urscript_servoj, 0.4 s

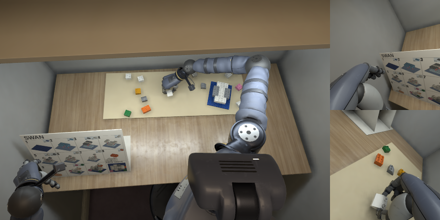R joints 76 69 -107 92 120 -33 -58, 497 -337 48, 0 0 -100, 55 83 0, 15, tips 15 24 124, 16 65 125, 7 44 70, -10 40 62, -21 40 56. L joints 61 64 -34 119 66 -94 41, 503 313 340, 0 0 -100, -100 0 0, 96, tips 15 12 123, 21 -106 124, 4 -106 125, -13 -107 122, -28 -104 102. Torso joints 736. Camera 167 85 1098, 24 -29 -93, -74 -68 2
servoj([1.3317, 1.2106, -1.8706, 1.5989, 2.0896, -0.5714, -1.0112]) # right
rq_move(214) # right
set_thumb([0.015, 0.024, 0.124]) # right
set_index([0.016, 0.065, 0.125]) # right
set_middle([0.007, 0.044, 0.070]) # right
set_ring([-0.010, 0.040, 0.062]) # right
set_little([-0.021, 0.040, 0.056]) # right
servoj([1.0573, 1.1241, -0.5981, 2.0821, 1.1461, -1.6470, 0.7147]) # left
rq_move(0) # left
set_thumb([0.015, 0.012, 0.123]) # left
set_index([0.021, -0.106, 0.124]) # left
set_middle([0.004, -0.106, 0.125]) # left
set_ring([-0.013, -0.107, 0.122]) # left
set_little([-0.028, -0.104, 0.102]) # left
set_torso([0.736])

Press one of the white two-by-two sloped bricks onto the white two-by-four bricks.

servoj([1.4039, 1.4367, -1.8518, 1.7485, 2.0022, -0.6316, -0.8913]) # right
rq_move(254) # right
set_thumb([0.017, 0.046, 0.118]) # right
set_index([0.019, 0.044, 0.119]) # right
set_middle([0.007, 0.044, 0.065]) # right
set_ring([-0.010, 0.041, 0.057]) # right
set_little([-0.021, 0.040, 0.053]) # right
servoj([1.0562, 1.1249, -0.5982, 2.0828, 1.1456, -1.6460, 0.7151]) # left
